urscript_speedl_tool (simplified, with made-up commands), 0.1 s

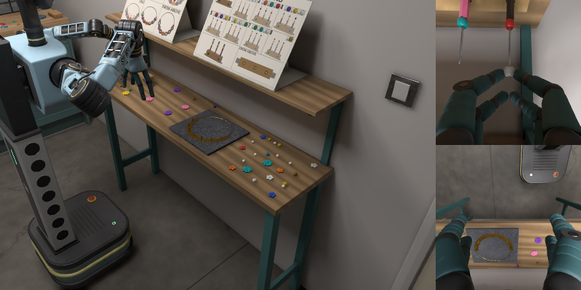R -293 635 1239, 0 100 0, -68 0 74, 112, tips 19 -66 131, 19 66 131, -19 66 131, -19 -66 131. L -460 720 1941, 62 55 56, -67 0 74, 10, tips 18 14 131, 19 -12 131, -19 -8 129, -19 9 129. Base. Camera 1706, 0 58 81, 100 -1 0

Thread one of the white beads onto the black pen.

right: speedl(in_tool([0.000, 0.000, 0.000, 0.00, 0.00, 0.00]), a=5)
right: rq_move(0)
right: set_thumb([0.000, 0.000, 0.000])
right: set_index([0.000, 0.000, 0.000])
right: set_middle([0.000, 0.000, 0.000])
right: set_ring([0.000, 0.000, 0.000])
left: speedl(in_tool([0.016, -0.002, 0.008, 0.00, 0.00, 0.00]), a=5)
left: rq_move(255)
left: set_thumb([0.000, 0.000, 0.000])
left: set_index([0.000, 0.000, 0.000])
left: set_middle([0.000, 0.000, 0.000])
left: set_ring([0.000, 0.000, 0.000])
set_base([0.000, 0.000, 0.00])
